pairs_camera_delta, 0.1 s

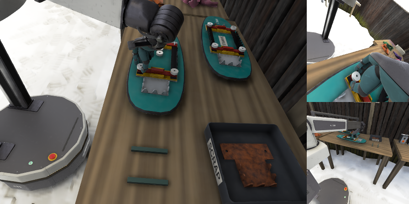R -44 -129 682, -9 67 74, -40 -70 59, 32, tips 15 24 121, 23 71 123, 6 71 123, -9 31 78, -18 32 70. Base. Camera 1338, 10 -67 -73

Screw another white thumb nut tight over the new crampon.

position x=+0 y=+0 z=+0 rotation rx=+0.1 ry=-2.4 rz=-1.4 grip=+1 thumb thumb_x=-1 thumb_y=+0 thumb_z=+0 middle middle_x=+0 middle_y=+0 middle_z=+0 ring ring_x=+0 ring_y=+0 ring_z=+0 little little_x=+0 little_y=+0 little_z=+0 | base forward=+0 left=+0 turn_left=+0.0
